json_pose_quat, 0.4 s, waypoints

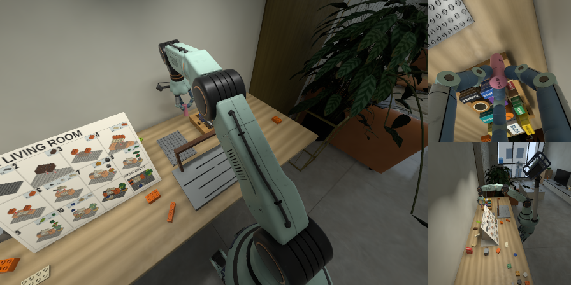R 647 -101 1076, 5 -8 -100, 55 -83 10, 19, tips 0 -20 146, 14 8 146, -15 8 146. Base. Head -36 49. Camera 35 164 1529, 53 -39 -75, -59 -80 0
{"arm": {"position": [0.647, -0.101, 1.076], "rotation": [0.046, 0.956, 0.291, 0.011], "gripper": 0.019, "thumb": [0.000, -0.020, 0.146], "index": [0.014, 0.008, 0.146], "middle": [-0.015, 0.008, 0.146]}, "base": [0.000, 0.000, 0.000], "head": [-0.636, 0.850]}

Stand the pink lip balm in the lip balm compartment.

{"arm": {"position": [0.632, -0.173, 1.097], "rotation": [0.040, 0.967, 0.251, 0.003], "gripper": 0.004, "thumb": [0.000, -0.013, 0.144], "index": [0.007, 0.003, 0.143], "middle": [-0.008, 0.004, 0.143]}, "head": [-0.635, 0.850]}
